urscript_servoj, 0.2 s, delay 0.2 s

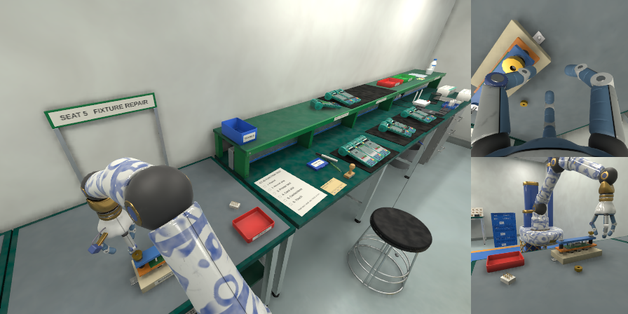R joints -13 34 4 86 -2 59 -2, 561 137 113, 1 0 -100, 95 32 1, 53, tips 0 -32 146, 31 18 147, -31 18 147. Torso joints 431. Base. Camera 13 100 723, 68 -49 -54, -58 -81 0
servoj([-0.2203, 0.5962, 0.0668, 1.5048, -0.0416, 1.0344, -0.0301])
rq_move(159)
set_thumb([0.000, -0.032, 0.146])
set_index([0.031, 0.018, 0.147])
set_middle([-0.031, 0.018, 0.147])
set_torso([0.431])
set_base([0.000, 0.000, 0.0000])

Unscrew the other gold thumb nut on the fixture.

servoj([-0.2225, 0.4951, 0.0687, 1.6765, -0.0372, 0.9615, -0.0173])
rq_move(155)
set_thumb([0.000, -0.035, 0.147])
set_base([0.000, 0.000, 0.0008])
